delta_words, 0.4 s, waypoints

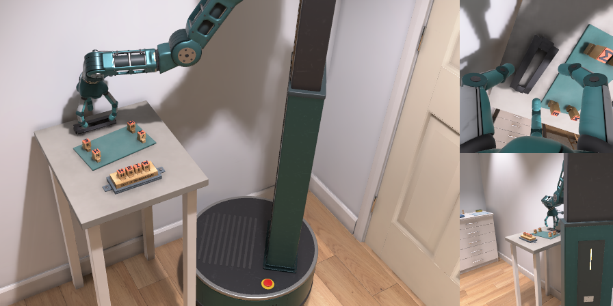R -387 1151 1536, -1 100 0, 49 0 -87, 85, tips 0 -51 153, 44 25 153, -45 26 152. Base. Camera 2005, 3 64 76, 100 -4 0

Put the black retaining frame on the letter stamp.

R left 3 down 38 tipaway 1 open 1t500500500i500500500m500500500 B500500500
